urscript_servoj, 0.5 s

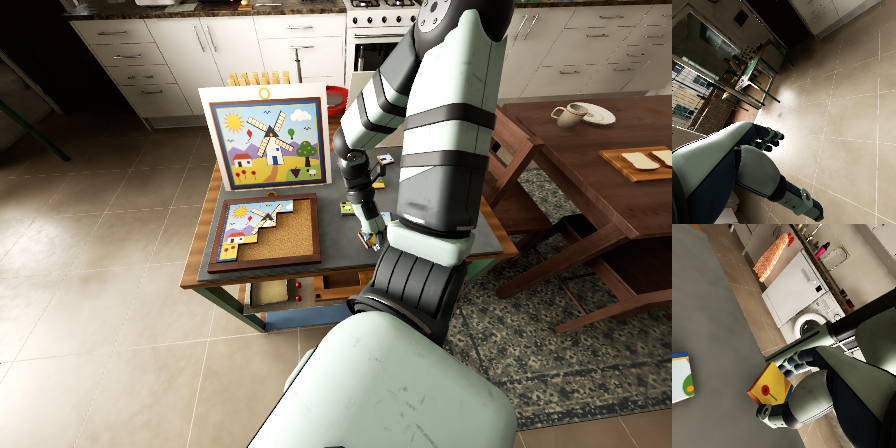R joints 161 34 -21 131 36 -51 159, 208 -366 71, 0 0 -100, -89 45 0, 45, tips 13 10 104, 20 68 105, 6 68 105, -9 35 48. L joints 170 63 37 111 75 -8 -42, 453 379 261, 0 1 -100, -99 -15 0, 81, tips 13 10 103, 18 -89 104, 3 -89 105, -11 -90 102. Torso joints 634. Base. Head -53 55. Camera 95 -58 576, 34 -46 -82, -80 -60 0
servoj([2.8107, 0.5944, -0.3609, 2.2800, 0.6302, -0.8974, 2.7826]) # right
rq_move(111) # right
set_thumb([0.013, 0.010, 0.104]) # right
set_index([0.020, 0.068, 0.105]) # right
set_middle([0.006, 0.068, 0.105]) # right
set_ring([-0.009, 0.035, 0.048]) # right
servoj([2.9669, 1.0963, 0.6443, 1.9395, 1.3059, -0.1423, -0.7379]) # left
rq_move(0) # left
set_thumb([0.013, 0.010, 0.103]) # left
set_index([0.018, -0.089, 0.104]) # left
set_middle([0.003, -0.089, 0.105]) # left
set_ring([-0.011, -0.090, 0.102]) # left
set_torso([0.634])
set_base([0.000, 0.000, 0.0000])
set_head([-0.9302, 0.9602])

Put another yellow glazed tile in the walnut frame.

servoj([2.4999, 0.2851, 0.1366, 2.0891, 0.5695, -1.0200, 2.7022]) # right
rq_move(159) # right
set_thumb([0.014, 0.023, 0.103]) # right
set_index([0.019, 0.062, 0.105]) # right
set_middle([0.005, 0.060, 0.103]) # right
set_ring([-0.009, 0.036, 0.047]) # right
servoj([2.9707, 1.0991, 0.6444, 1.9415, 1.3087, -0.1431, -0.7384]) # left
set_head([-0.9272, 0.9601])
